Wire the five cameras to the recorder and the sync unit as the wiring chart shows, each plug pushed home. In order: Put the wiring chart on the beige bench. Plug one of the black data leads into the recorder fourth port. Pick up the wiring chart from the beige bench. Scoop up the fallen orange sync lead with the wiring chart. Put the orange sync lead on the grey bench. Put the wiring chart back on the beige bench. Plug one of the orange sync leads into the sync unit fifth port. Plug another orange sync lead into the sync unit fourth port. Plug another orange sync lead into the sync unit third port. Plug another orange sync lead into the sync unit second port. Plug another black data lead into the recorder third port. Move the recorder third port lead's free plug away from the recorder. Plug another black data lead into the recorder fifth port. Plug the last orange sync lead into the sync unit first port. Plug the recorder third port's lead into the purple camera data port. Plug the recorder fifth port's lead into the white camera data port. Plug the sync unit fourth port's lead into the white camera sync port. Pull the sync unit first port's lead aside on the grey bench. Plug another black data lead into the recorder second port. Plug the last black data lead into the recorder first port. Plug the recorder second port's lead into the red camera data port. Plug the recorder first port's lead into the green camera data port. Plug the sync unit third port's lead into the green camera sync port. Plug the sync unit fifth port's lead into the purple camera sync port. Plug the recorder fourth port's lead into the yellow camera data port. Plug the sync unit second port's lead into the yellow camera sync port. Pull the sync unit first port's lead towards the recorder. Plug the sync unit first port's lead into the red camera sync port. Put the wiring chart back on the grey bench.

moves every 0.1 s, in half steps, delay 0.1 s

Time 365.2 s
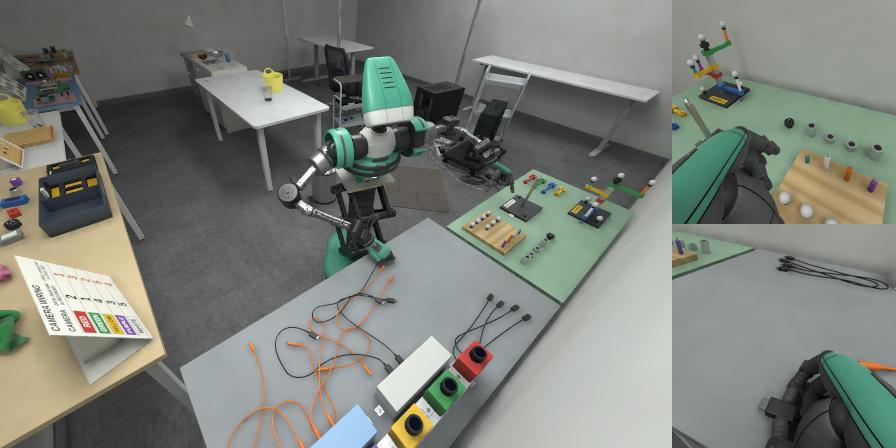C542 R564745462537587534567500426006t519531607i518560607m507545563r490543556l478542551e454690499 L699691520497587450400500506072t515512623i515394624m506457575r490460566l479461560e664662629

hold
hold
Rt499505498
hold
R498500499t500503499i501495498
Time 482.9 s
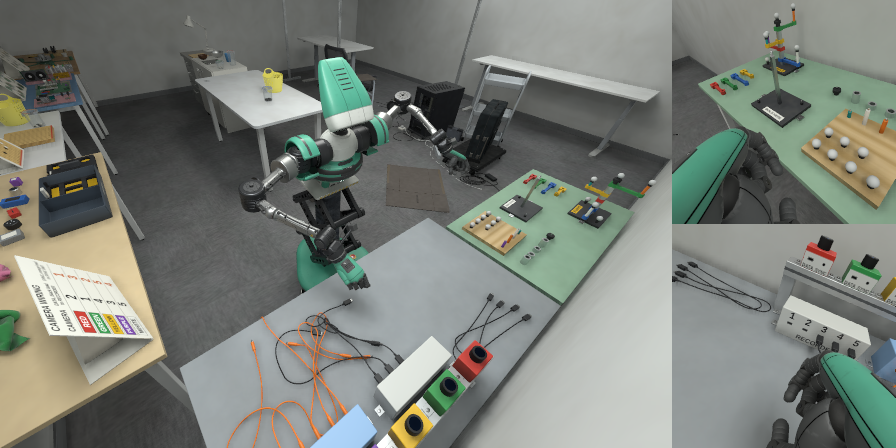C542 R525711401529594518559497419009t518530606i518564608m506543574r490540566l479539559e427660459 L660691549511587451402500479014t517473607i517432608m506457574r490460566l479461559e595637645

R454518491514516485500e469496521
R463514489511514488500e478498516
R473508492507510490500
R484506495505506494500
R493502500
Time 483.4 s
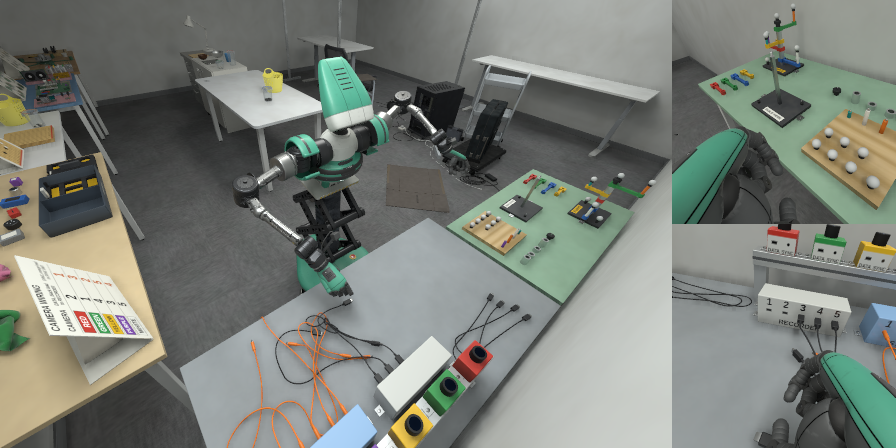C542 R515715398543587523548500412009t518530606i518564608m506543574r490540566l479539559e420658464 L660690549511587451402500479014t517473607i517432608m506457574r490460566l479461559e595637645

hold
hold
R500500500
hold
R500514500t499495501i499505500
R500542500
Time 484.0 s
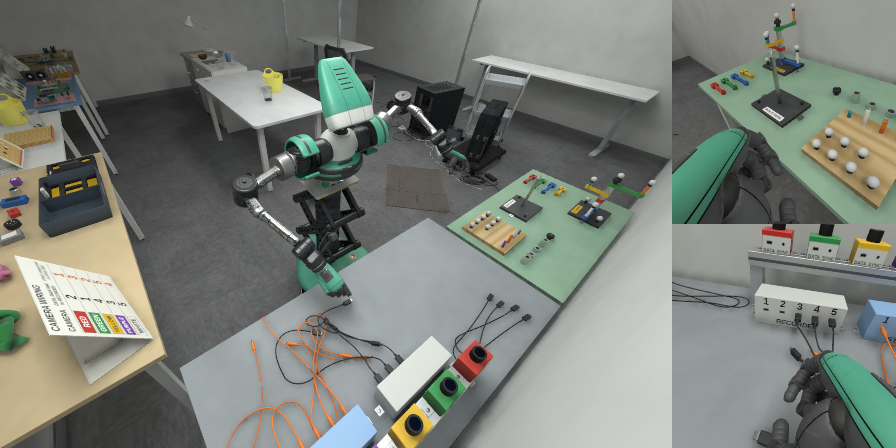C542 R514716398544586524547500412009t518529606i518564608m506543574r490540566l479539559e419659464 L660691549511587451402500479014t517473607i517432608m506457574r490460566l479461559e595637645

R499570502t499496500
R499586502
R500584500
R500572500
R500548500497502500500
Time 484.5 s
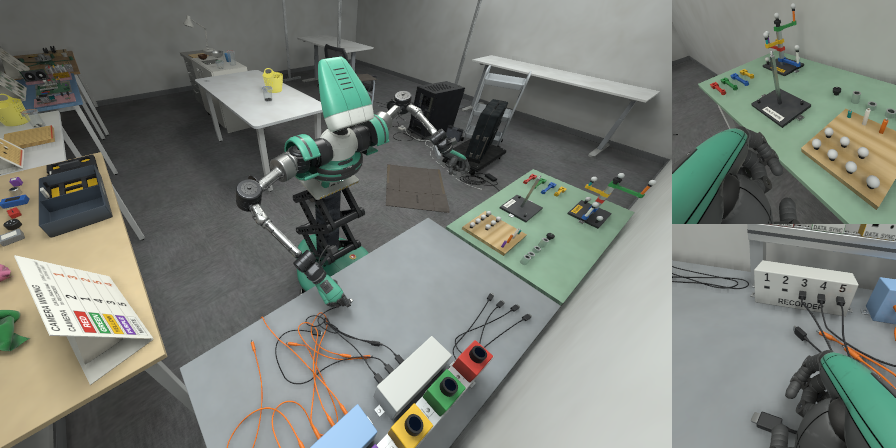C542 R514733398544586524547500412016t517525606i517569608m506543574r490540566l479539559e423662462 L660691549511587451402500479014t517473607i517432608m506457574r490460566l479461559e595637645

R497524500
hold
hold
hold
hold
R504502501e506494495
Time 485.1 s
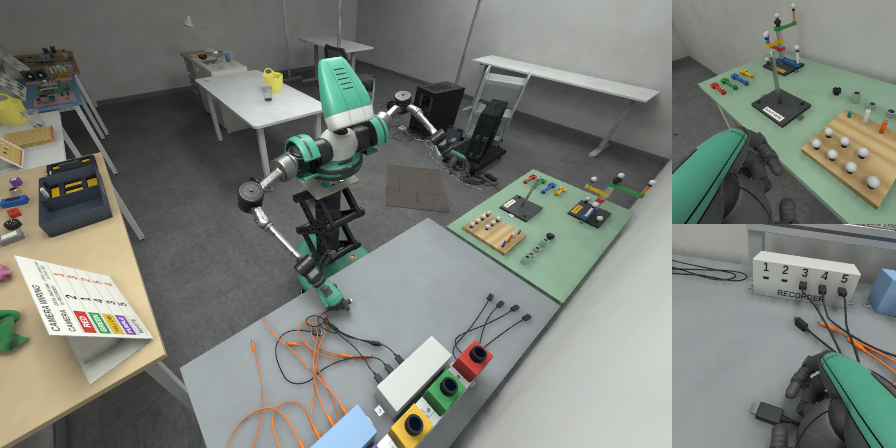C542 R514738398544587523547499412016t517525606i517569608m506543574r490540566l479539559e424664461 L660691549511587451402500479014t517473607i517432608m506457574r490460566l479461559e595637645

R507504500501502498500
R510506500501504498500
R509508502
R510508503502502501500
R508508503502502501500
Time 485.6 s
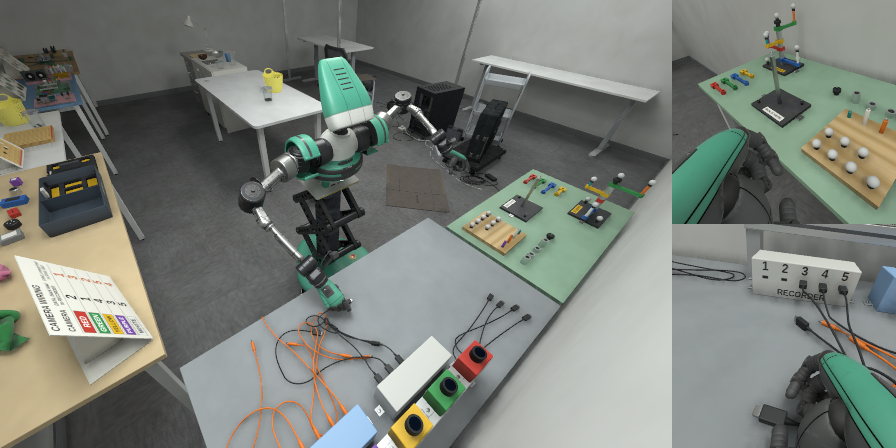C542 R516739398545586522545500411016t517525606i517569608m506543574r490540566l479539559e425663460 L660691549511587451402500479014t517473607i517432608m506457574r490460566l479461559e595637645

R506508502
R504510501
R503512500
R503512500
R500512500
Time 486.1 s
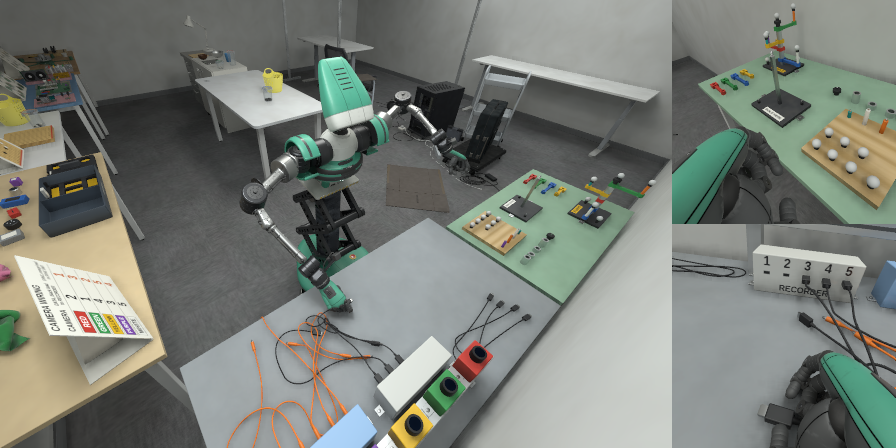C542 R517742399545586523544501410016t517525606i517569608m506543574r490540566l479539559e427664459 L660691549511587451402500479014t517473607i517432608m506457574r490460566l479461559e595637645

R500512500
R499512502
R500510500
R500512500
R500500500
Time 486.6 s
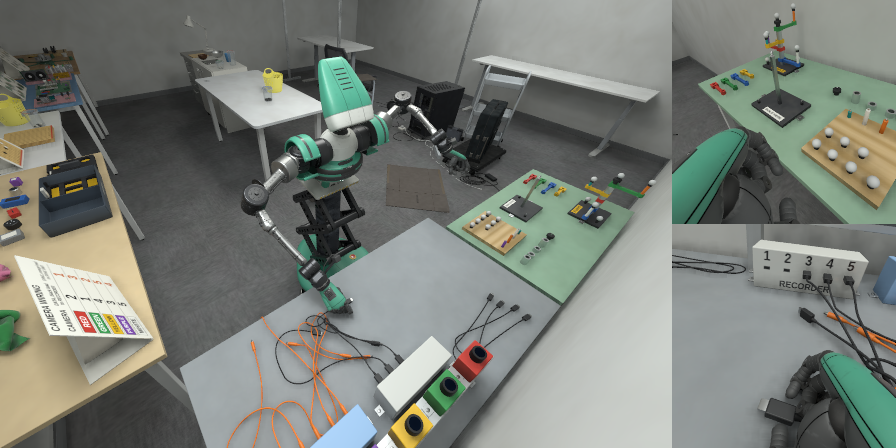C542 R517745399545586523544500410016t517525606i517569607m506543574r490540566l479539559e428665459 L660691549511587451402500479014t517473607i517432608m506457574r490460566l479461559e595637645

R499498502i500501501
Rt500499501
Rt500499500
hold
hold
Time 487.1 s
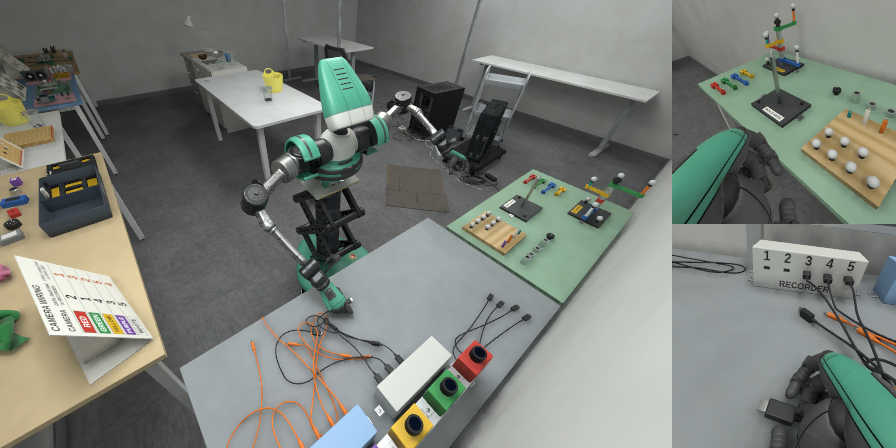C542 R517744399545586523544501410017t517524606i517569608m506543574r490540566l479539559e428665459 L660691549511587451402500479014t517473607i517432608m506457574r490460566l479461559e595637645

Rt500504500i500497500
Rt500505500i500495500
Rt501504500
Rt501503500i501495500
Ri501495500
Rt500502500i501495500
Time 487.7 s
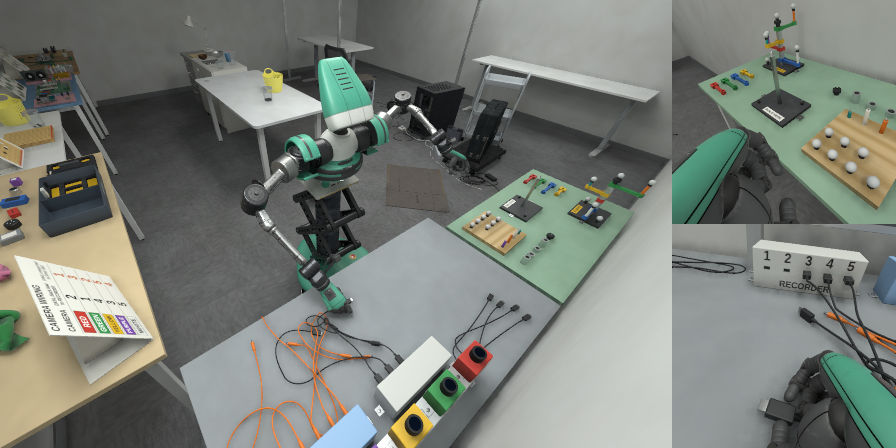C542 R517744399545586523544501410010t517529606i518565608m506543574r490540566l479539559e428665459 L660691549511587451402500479014t517473607i517432608m506457574r490460566l479461559e595637645

Rt500502500i501495500
Ri500497500
R500502500t500502499i500497498
Rt500506498i500494497m500500497r500500497l500500498
R499504502t500508497i501492496
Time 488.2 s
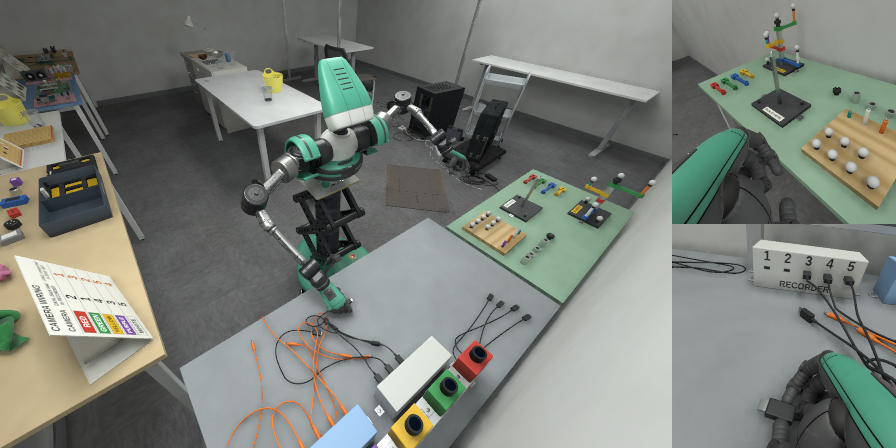C542 R517744399545586523544501410006t518530607i518560608m506543574r490540566l479539559e428665459 L660691549511587451402500479014t517473607i517432608m506457574r490460566l479461559e595637645

R499506502m500500497r500500497l501500497
Rt501507497m500500497r500500497
Rm500500497r500500497l501501498
R499504502m500500497r500500497l500500498
hold
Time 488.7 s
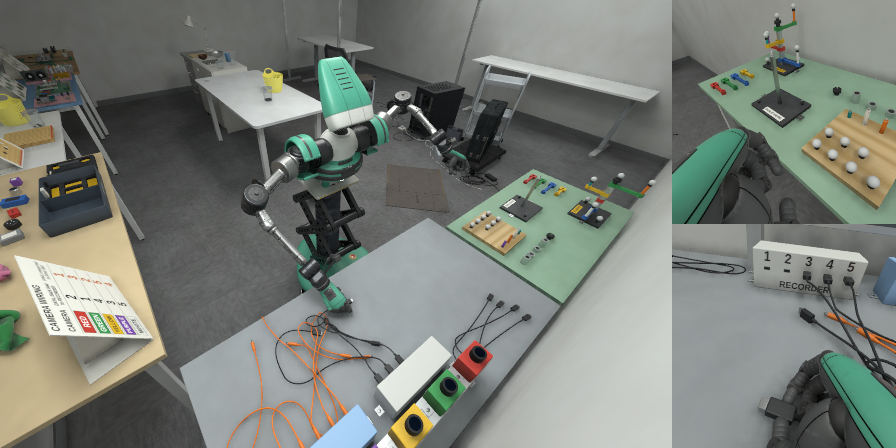C542 R517745399545586522544500410005t518531607i518560608m506543569r490540562l479540556e428665459 L660691549511587451402500479014t517473607i517432608m506457574r490460566l479461559e595637645

Rm500500497r500500497l500500498
R499506502
hold
Rm500501498r500501498l500501498
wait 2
R500494500t500509496i502490496m500501499r499502499l500501499
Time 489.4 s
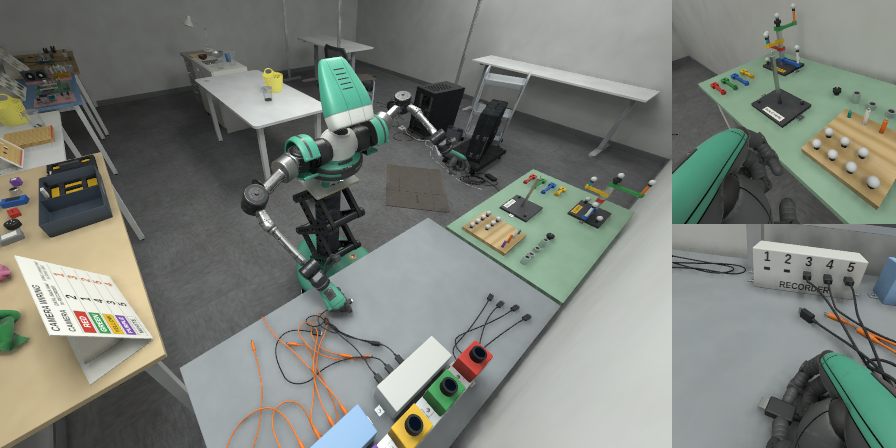C542 R517745399545586522544500410006t518531607i518560608m506544564r491541557l479541552e428665459 L660691549511587451402500479014t517473607i517432608m506457574r490460566l479461559e595637645

R500486500t501513493i503486493l500501500
R500474500t501514493i503485492
R500464500t501515492i502485491r500501500
R500450500i500485491
R500438500
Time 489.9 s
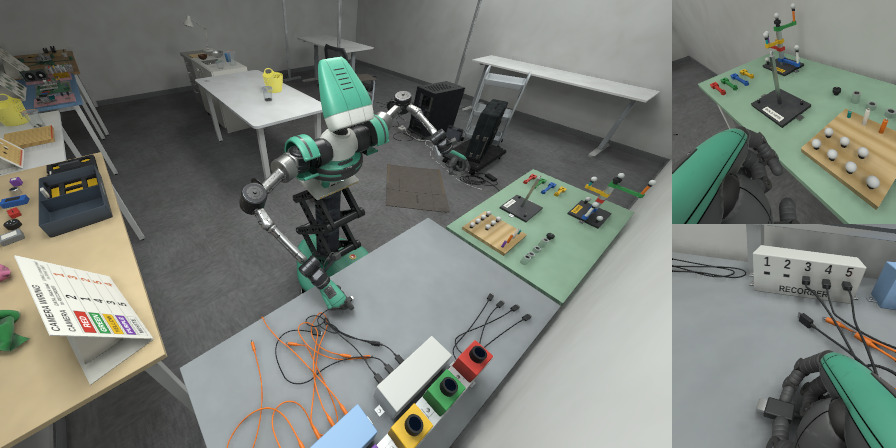C542 R517740399545586523544501410006t518532607i520560609m506545563r490542556l478542551e427664460 L660691549511587451402500479014t517473607i517432608m506457574r490460566l479461559e595637645

R500418500
R500404500t501513493i503486492m500500499l500500499
R500394500500500500500t501511494i503487493r500501499
R500398500t501513493i503486492
R501410498t501514492i503485491
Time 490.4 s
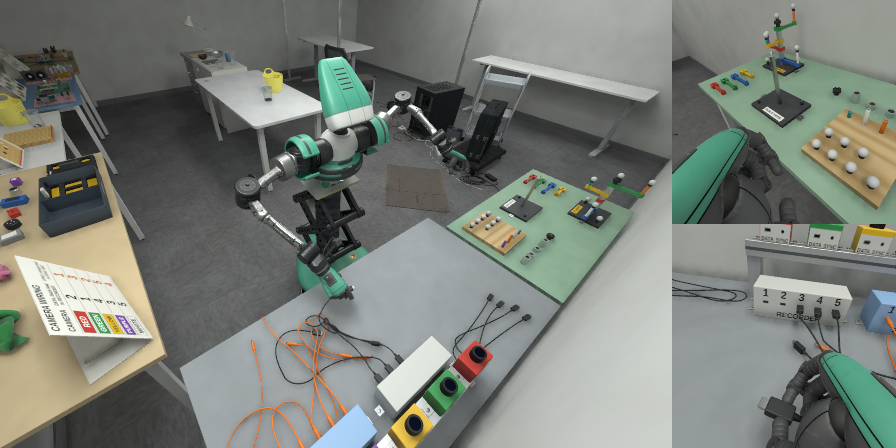C542 R517720399545586522544500410006t518532607i519560609m506545563r490543556l478542551e421659463 L660691549511587451402500479014t517473607i517432608m506457574r490460566l479461559e595637645

R503430500t501515492i501484490
R500460500
R500484500
Rt500511494i501488493
Ri501488493
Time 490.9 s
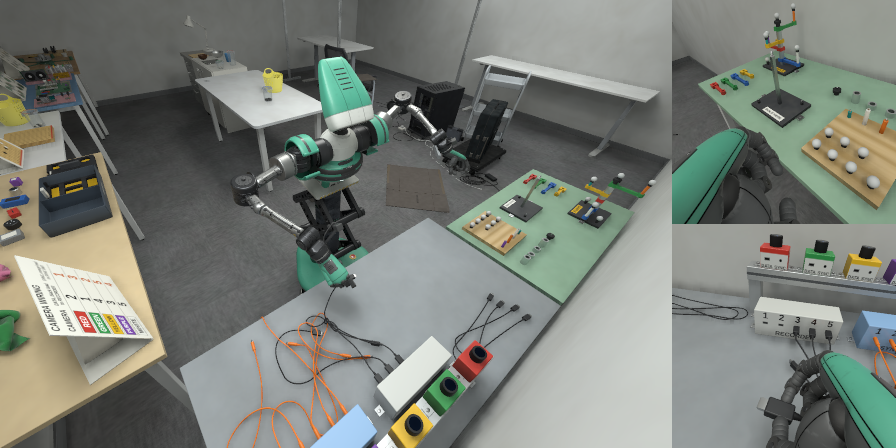C542 R517705399545586522544501410006t518532607i520560609m506545562r490544556l478542550e420657464 L660691549511587451402500479014t517473607i517432608m506457574r490460566l479461559e595637645

hold
B501499500
B506494500
B512487500
B519480500
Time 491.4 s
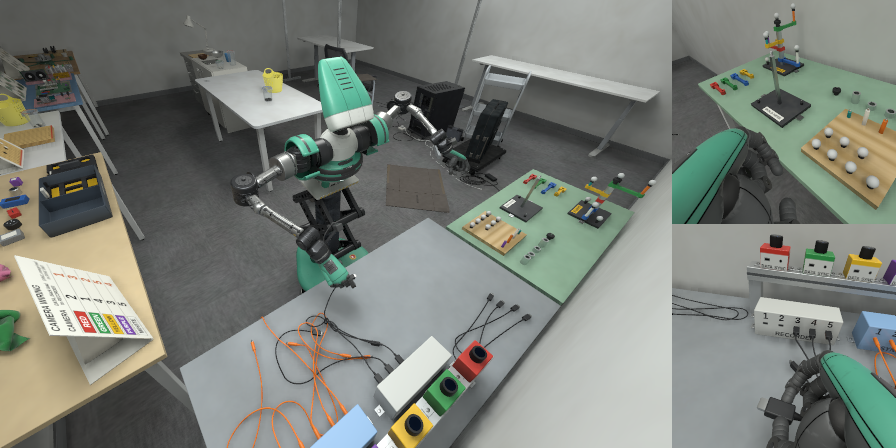C542 R517705398545587522544500410006t518532607i519560609m506545562r490544556l478542550e419657463 L660691549511587451402500479014t517473607i517432608m506457574r490460566l479461559e595637644

B525474500
B531468500
B536463500
B540459500
B543456500
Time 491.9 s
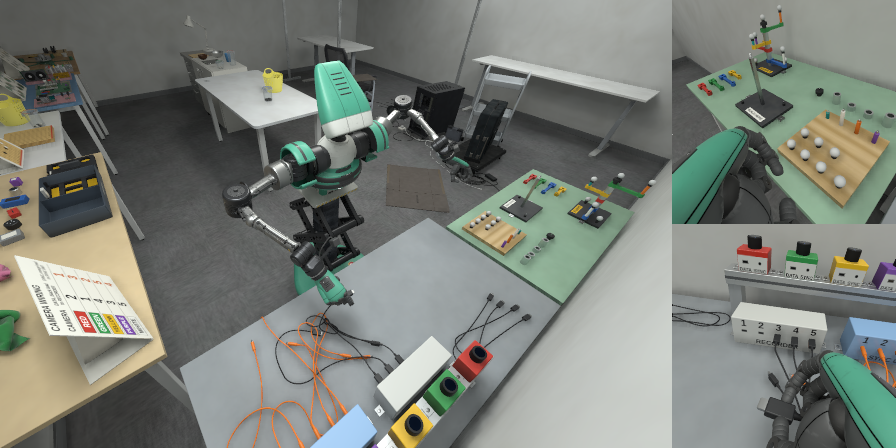C542 R514705380545587522544500410006t518532607i519560609m506545562r490544556l478542550e416657444 L657691530511587451402500479014t517473607i517432608m506457574r490460566l479461559e592637625

B544454500
R498500499 B545453500
B545453500
B544455500
B541457500
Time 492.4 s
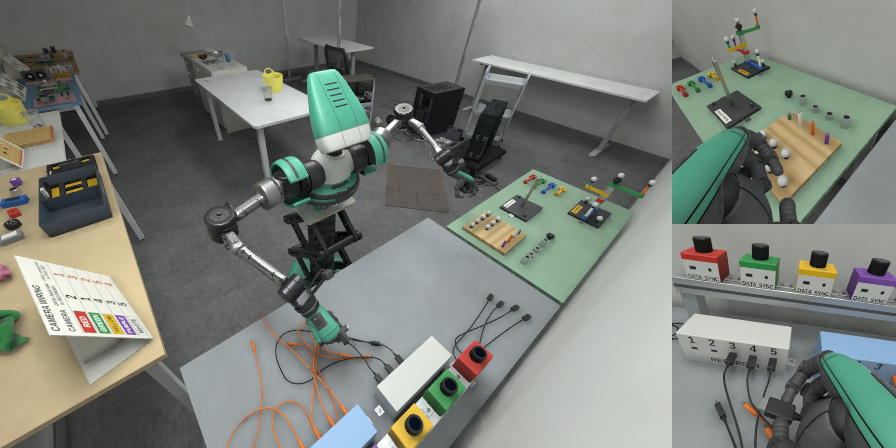C542 R509705348545586523544501410006t518532607i519560609m506545562r490544556l478542550e412657413 L652691498511587451402500479014t517473607i517432608m506457574r490460566l479461559e587637594

B538461500
Rt501511495 B534465500
B528471500
B522477500
B515484500
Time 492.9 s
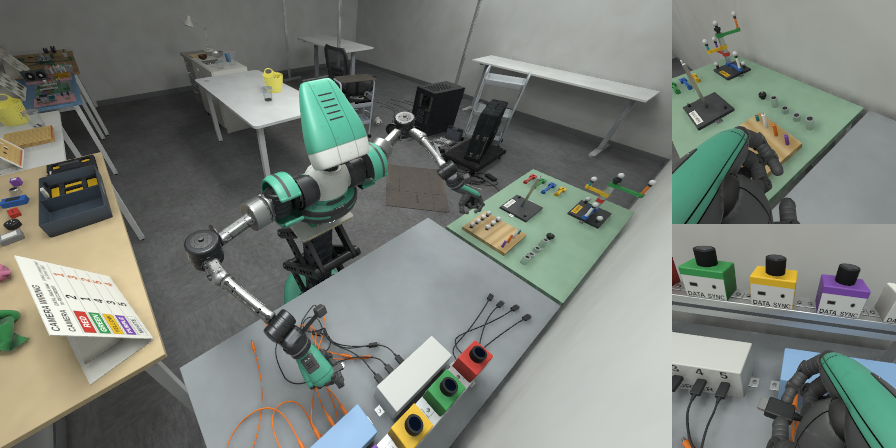C542 R505706322545586523544501410006t518532607i519560609m506545562r490544556l478542550e408657388 L648691472511587452402500479014t517473607i517432608m506457574r490460566l479461559e583637568

B509491500
hold
hold
hold
hold
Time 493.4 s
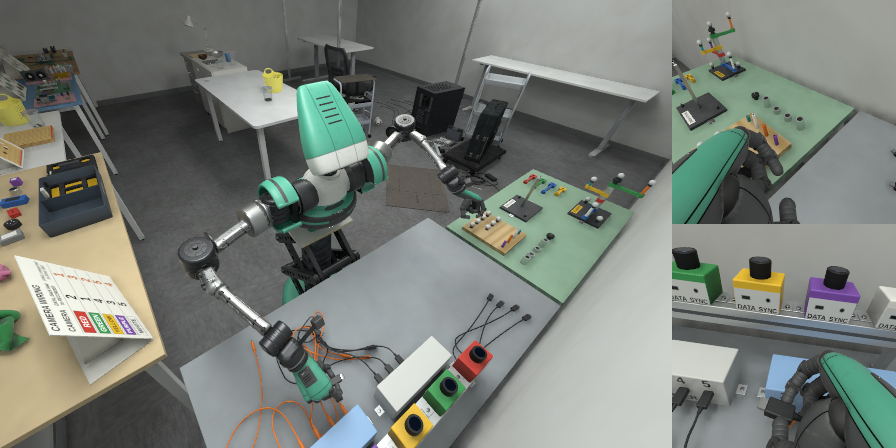C542 R504705316545586523544501410006t518532607i519560609m506545562r490544556l478542550e407657381 L647691467511587451402500479014t517473607i517432608m506457574r490460566l479461559e582637562

hold
R500494493500514500500
R501488488500528500500
R501484486500538500500
R499486484500540500500t502512494
